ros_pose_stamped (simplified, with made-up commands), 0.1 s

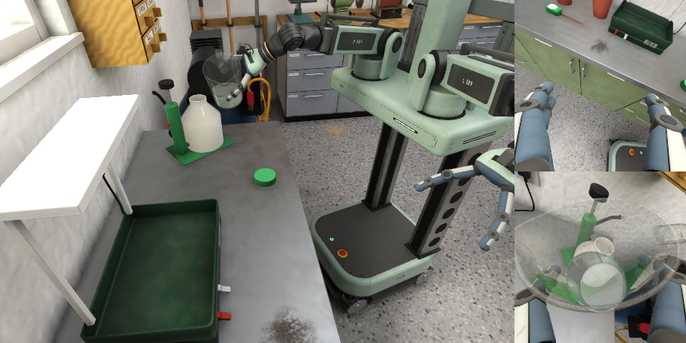R 644 -159 1156, 73 -40 -55, -17 -89 43, 109, tips 0 -67 146, 12 60 147, -12 58 147. L 416 540 1102, 74 -4 -68, 7 -99 14, 126, tips 0 75 145, 12 -74 147, -12 -74 147. Camera 896 791 1537, -27 -74 -62, -93 37 -4
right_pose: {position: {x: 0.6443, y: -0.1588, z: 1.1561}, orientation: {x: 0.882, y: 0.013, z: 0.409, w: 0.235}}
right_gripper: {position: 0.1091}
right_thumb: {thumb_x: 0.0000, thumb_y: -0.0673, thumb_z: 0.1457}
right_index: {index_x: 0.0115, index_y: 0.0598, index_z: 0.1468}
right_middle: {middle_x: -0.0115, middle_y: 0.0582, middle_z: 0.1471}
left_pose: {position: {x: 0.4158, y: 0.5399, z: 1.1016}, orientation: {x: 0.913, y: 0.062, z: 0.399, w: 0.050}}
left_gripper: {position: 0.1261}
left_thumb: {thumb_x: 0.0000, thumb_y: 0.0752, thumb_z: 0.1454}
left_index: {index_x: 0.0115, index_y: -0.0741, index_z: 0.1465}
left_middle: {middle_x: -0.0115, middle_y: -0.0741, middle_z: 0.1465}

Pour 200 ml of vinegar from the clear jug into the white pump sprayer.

right_pose: {position: {x: 0.6448, y: -0.2250, z: 1.1554}, orientation: {x: 0.865, y: -0.055, z: 0.392, w: 0.309}}
right_gripper: {position: 0.0945}
right_thumb: {thumb_x: 0.0000, thumb_y: -0.0248, thumb_z: 0.1461}
right_index: {index_x: 0.0115, index_y: 0.0278, index_z: 0.1472}
right_middle: {middle_x: -0.0115, middle_y: 0.0253, middle_z: 0.1461}
left_pose: {position: {x: 0.4156, y: 0.5399, z: 1.1016}, orientation: {x: 0.913, y: 0.062, z: 0.399, w: 0.050}}
